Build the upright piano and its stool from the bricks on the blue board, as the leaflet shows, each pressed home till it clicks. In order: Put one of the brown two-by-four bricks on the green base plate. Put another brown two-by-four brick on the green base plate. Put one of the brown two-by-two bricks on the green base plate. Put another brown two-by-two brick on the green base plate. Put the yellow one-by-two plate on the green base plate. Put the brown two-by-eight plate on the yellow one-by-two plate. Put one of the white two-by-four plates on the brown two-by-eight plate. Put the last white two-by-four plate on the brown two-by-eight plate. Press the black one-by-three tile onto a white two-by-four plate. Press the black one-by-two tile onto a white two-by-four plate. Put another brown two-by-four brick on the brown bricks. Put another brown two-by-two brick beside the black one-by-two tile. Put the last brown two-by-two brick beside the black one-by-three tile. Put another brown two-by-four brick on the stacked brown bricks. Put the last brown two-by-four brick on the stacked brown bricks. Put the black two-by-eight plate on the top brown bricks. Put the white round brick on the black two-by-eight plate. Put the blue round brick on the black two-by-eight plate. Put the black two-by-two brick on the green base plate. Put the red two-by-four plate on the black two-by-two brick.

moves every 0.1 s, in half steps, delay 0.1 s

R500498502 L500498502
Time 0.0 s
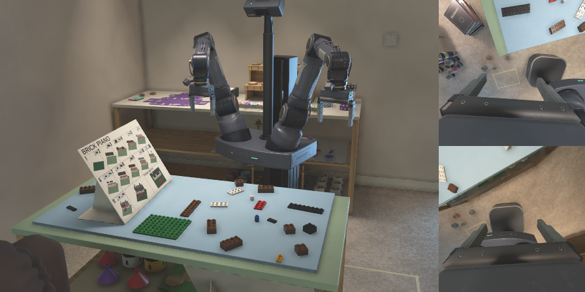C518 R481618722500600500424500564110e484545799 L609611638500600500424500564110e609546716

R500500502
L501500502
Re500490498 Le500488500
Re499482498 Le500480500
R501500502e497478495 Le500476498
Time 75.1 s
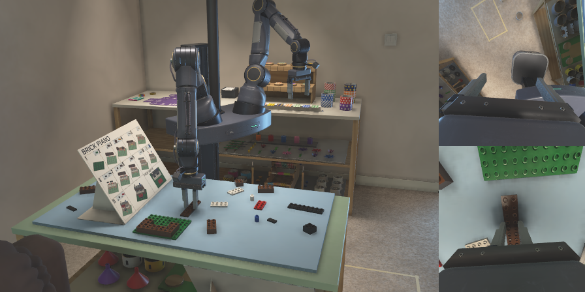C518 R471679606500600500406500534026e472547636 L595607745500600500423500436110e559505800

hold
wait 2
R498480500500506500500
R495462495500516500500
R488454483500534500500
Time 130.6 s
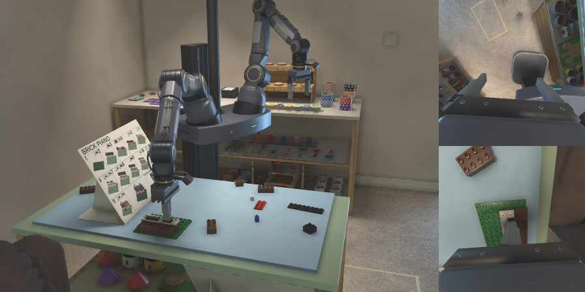C518 R454669565499600500465499406000e460566630 L595607745500600500423500436110e559505800

R491454510500502498500
R473418526
R453400548500502500540
R439402563500504500540
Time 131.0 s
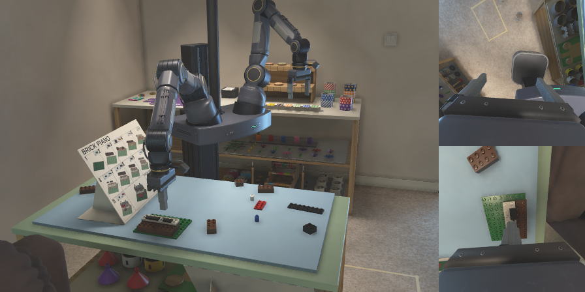C518 R452660568500600500464500407000e458558633 L595607745500600500423500436110e559505800

R431412570500504500540
R428420573500502500540
R426422576500502500540
R423422580502504500536
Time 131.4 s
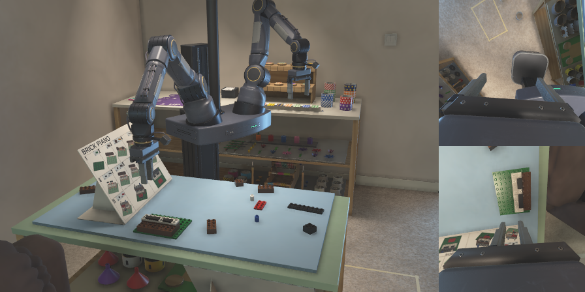C518 R435639584500600499462499407033e450537645 L595607745500600500423500436110e559505800

R423426580
R423426578500502500500
R423426578500502500500
R421424579502504500500
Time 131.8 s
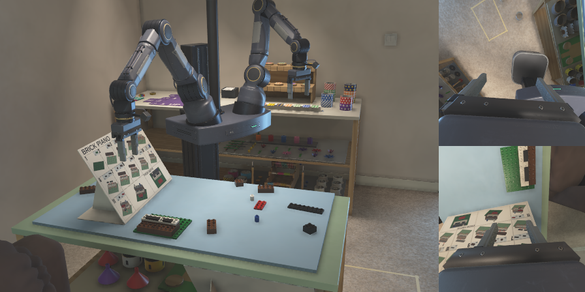C518 R418623600500600499460499408062e445524660 L595607745500600500423500436110e559505800

R426428576
R423430578500504500500
R421436579
R415452584500504500500
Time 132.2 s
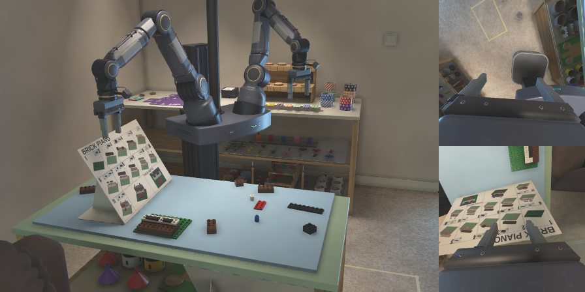C518 R401608617500600499457499410062e443516674 L595607745500600500423500436110e559505800

R412478588
R418520583500502500500
R423558578502504500500
R435586564
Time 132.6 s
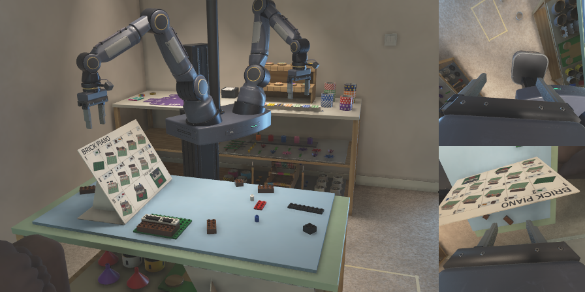C518 R383607635500600499456499410062e440514679 L595607745500600500423500436110e559505800

R445600554500502500500
R453610550500504500500
R455606547
R461594542500502502500
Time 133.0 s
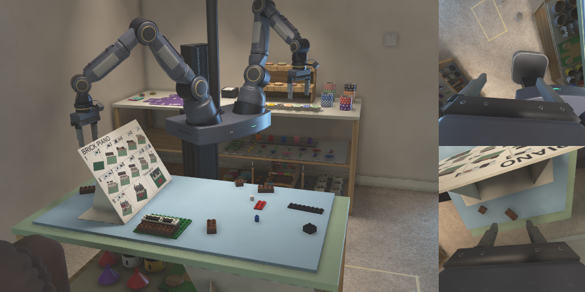C518 R371629647501600500453500412062e430523672 L595607745500600500423500436110e559505800

R467580535500502502500
R475556525
R485536517
R494518509500502500500
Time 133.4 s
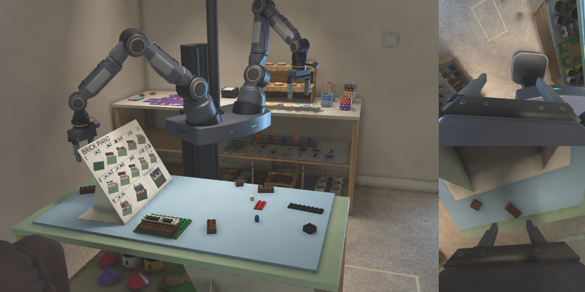C518 R364645653500600500453500412062e421533670 L595607745500600500423500436110e559505800

hold
hold
hold
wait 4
R500510502500514502500
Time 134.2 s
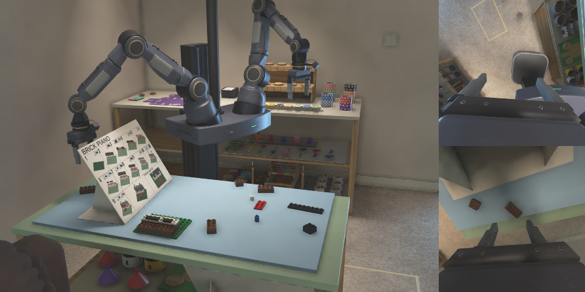C518 R364646654500600500452500412062e419534669 L595607745500600500423500436110e559505800

R500526500500530502500
R500544498500548500500
R499556498500560500500
R499562498500566500500e488548466
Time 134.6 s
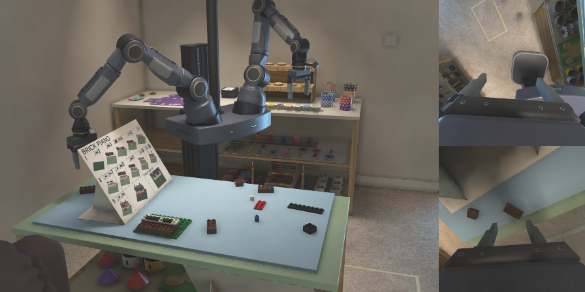C518 R364654653500600500430500429062e418538667 L595607745500600500423500436110e559505800

R499558498498566500500e489548468
R499554498500560500500
R498548500500550500500
R500540500500528502500
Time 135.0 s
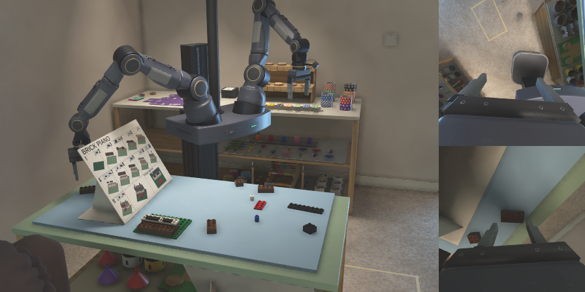C518 R363667653500600500405500468062e415548660 L595607745500600500423500436110e560505800

R500534502500510502500
R502520500
hold
R502498500
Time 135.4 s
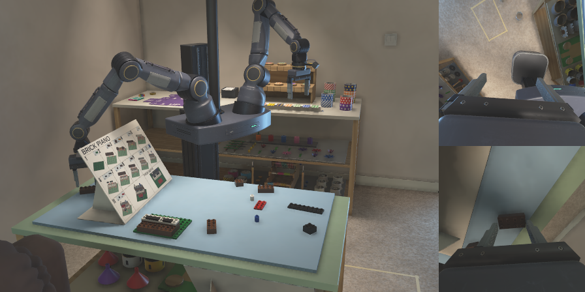C518 R363673653500600500403500476062e413554658 L595607745500600500423500436110e560505800

hold
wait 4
R500504500
R500508500
R502510500
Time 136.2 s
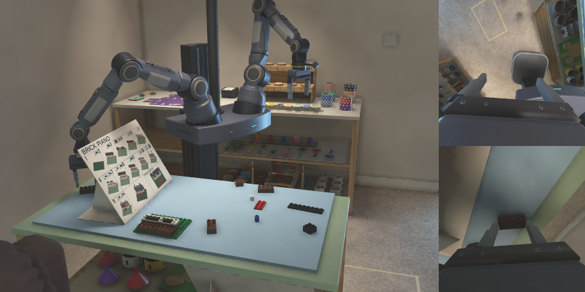C518 R363673652499600500403500476062e413555658 L595607745500600500423500436110e560505800

R501508502
hold
R500502500
R502500500498500500483
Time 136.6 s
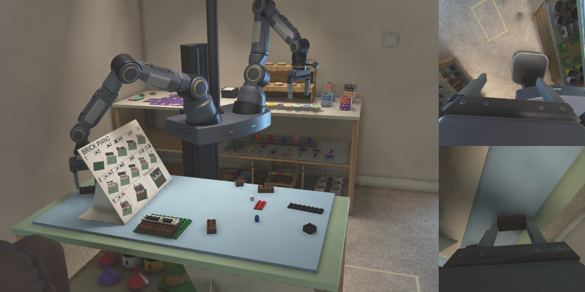C518 R363675653499600500403500476062e413556658 L595607745500600500423500436110e560505800

hold
R500498502500500500500
hold
hold
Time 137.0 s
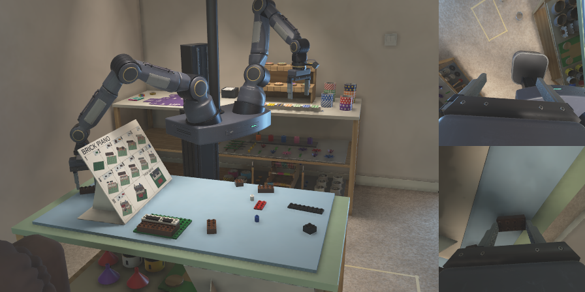C518 R363675653500600500403500476057e412556658 L595607745500600500423500436110e560505800

hold
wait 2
R502474500500502500500
R502444500
R501412502500506500500
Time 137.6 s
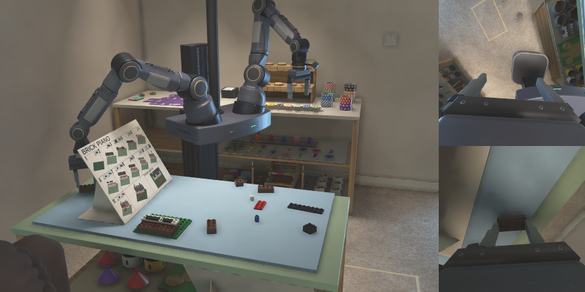C518 R363672652500600500403500477057e413555659 L594607745500600500423500436110e560505800

R501388502500510500500
R504378499500510500500
R505374495500510500500
R510374492500510498500
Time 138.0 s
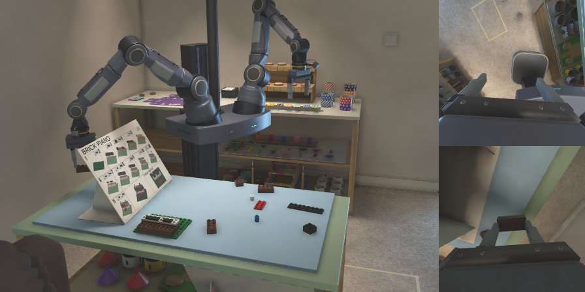C518 R363648652499600500401499483057e420540662 L595607745500600500423500436110e560505800

R516378485500510498500
R525378475500512500500
R530386468500512500500
R539392460500510500500
